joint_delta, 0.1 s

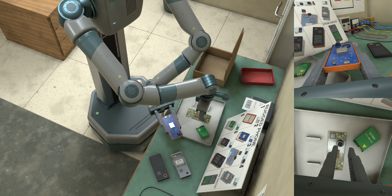R joints 67 7 -81 71 -113 88 -140, 650 27 57, -1 0 -100, 38 -92 0, 26. L joints 52 5 -116 90 -42 -82 113, 605 -137 63, 94 -34 -6, -34 -94 0, 57. Torso joints 794. Camera 1106 -685 1428, -44 35 -83, 67 74 -4

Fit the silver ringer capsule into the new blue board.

R492486490480492482480500 L500500500500500500500490
